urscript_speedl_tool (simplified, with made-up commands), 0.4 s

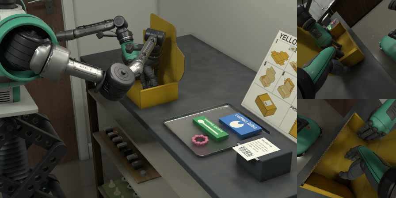R -20 832 1723, 17 92 -35, -40 39 83, 52, tips 15 11 125, 21 77 125, 4 80 124, -12 82 122, -28 85 109. L -102 832 1857, 2 100 -3, -43 4 90, 4, tips 15 -38 123, 19 -57 125, 5 -57 123, -13 -58 120, -27 -58 109. Base. Camera 1679, -2 45 89, 100 3 0

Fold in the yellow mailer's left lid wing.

right: speedl(in_tool([0.000, 0.000, 0.000, 0.00, 0.00, 0.00]), a=5)
right: rq_move(82)
right: set_thumb([0.000, 0.000, 0.000])
right: set_index([-0.002, 0.012, -0.001])
right: set_middle([0.000, 0.004, 0.003])
right: set_ring([0.000, 0.000, 0.000])
right: set_little([0.000, 0.000, 0.000])
left: speedl(in_tool([0.000, 0.000, 0.000, 0.00, 0.00, 0.00]), a=5)
left: rq_move(234)
left: set_thumb([-0.007, 0.069, 0.030])
left: set_index([-0.002, -0.046, 0.017])
left: set_middle([0.001, -0.030, 0.013])
left: set_ring([-0.002, -0.013, 0.004])
left: set_little([-0.001, -0.009, 0.000])
set_base([0.000, 0.000, 0.000])
